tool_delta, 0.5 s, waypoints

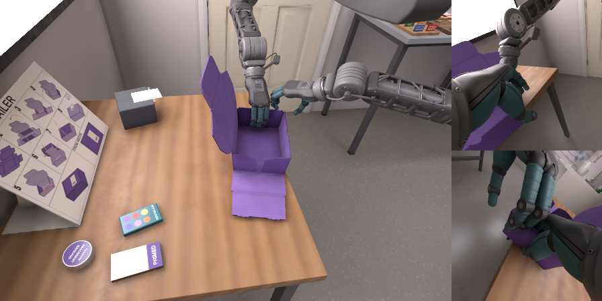R 123 523 699, 0 100 0, 14 0 -99, 9, tips 16 46 122, 21 71 125, 4 69 125, -13 67 121. L 207 471 702, -14 94 30, 87 26 -42, 52, tips 15 -13 125, 21 -80 126, 4 -81 125, -11 -73 117. Base. Camera 1275, 2 69 72, 100 -2 0

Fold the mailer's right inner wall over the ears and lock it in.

R499499499500500496491t501512495i500492498m500496499r500498500 L505494480496505499500t500500500i500500500m500501500r498490505 B500500500
